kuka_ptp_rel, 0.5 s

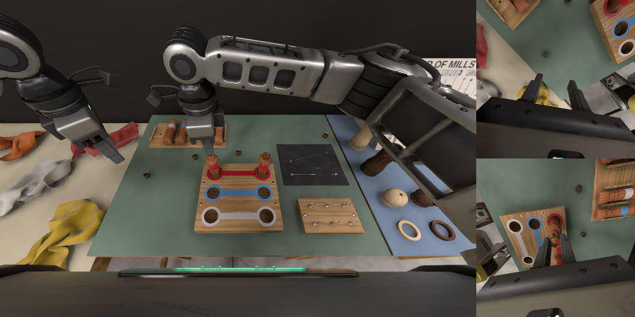R joints 84 2 -83 92 83 -97 -6, 372 75 172, 1 0 -100, 100 10 1, 19. L joints 54 69 -43 127 88 -108 2, 340 291 196, 0 0 -100, -76 -64 0, 50. Torso joints 473. Base. Head 0 55. Camera 112 0 486, 57 0 -82, 0 -100 0

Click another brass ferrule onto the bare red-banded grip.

R: PTP_REL {A1 -0.54, A2 -0.05, A3 -0.36, A4 0.06, A5 -0.21, A6 0.28, A7 -0.30}
R: GRIP(0.0)
